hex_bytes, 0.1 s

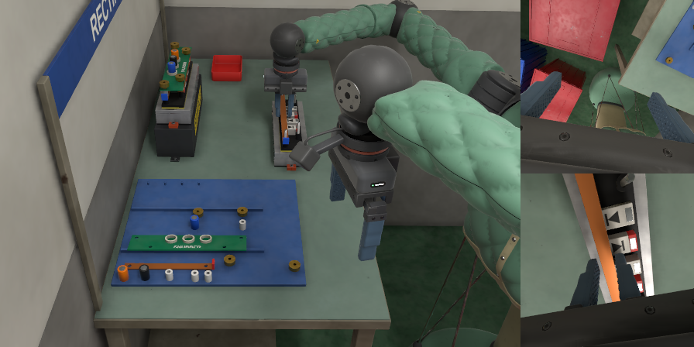R 78 786 1307, 0 100 0, 100 0 1, 21. L 134 508 560, 0 100 0, -21 0 98, 110. Base. Camera 876, 1 61 79, 100 -2 0

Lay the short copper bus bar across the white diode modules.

7D67EE79780A80382BCE6800800800800800800000800800800
